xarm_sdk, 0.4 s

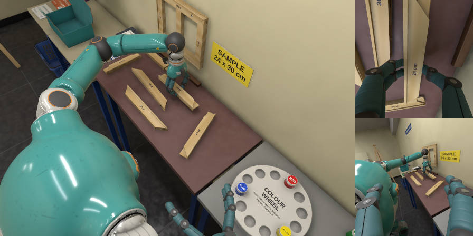R 233 -251 262, 33 94 -7, 93 -33 -14, 126, tips 0 -75 146, 12 74 147, -12 74 147. L 534 209 51, 0 -8 -100, 100 1 0, 29, tips 0 22 145, 12 -24 146, -12 -24 146. Base. Camera 65 -372 863, 37 46 -81, 79 -62 0
right.set_servo_cartesian([232.8, -251.4, 261.7, -116.2, -80.9, 6.7])
right.set_gripper_position(850)
right.move_thumb(0.0, -74.9, 145.6)
right.move_index(11.5, 73.6, 146.7)
right.move_middle(-11.5, 73.6, 146.7)
left.set_servo_cartesian([534.2, 208.6, 51.0, 179.8, 4.5, 90.5])
left.set_gripper_position(198)
left.move_thumb(0.0, 22.2, 144.5)
left.move_index(11.5, -24.2, 146.1)
left.move_middle(-11.5, -24.4, 146.3)
base.move(0.0, 0.0, 0.0)

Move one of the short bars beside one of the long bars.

right.set_servo_cartesian([233.2, -251.6, 261.9, -116.2, -80.9, 6.7])
left.set_servo_cartesian([533.3, 209.2, 27.2, 179.9, 4.6, 90.5])
left.set_gripper_position(97)
left.move_thumb(0.0, -10.1, 128.0)
left.move_index(11.5, 2.9, 136.0)
left.move_middle(-11.5, 1.9, 136.5)
base.move(0.1, 0.1, 0.0)
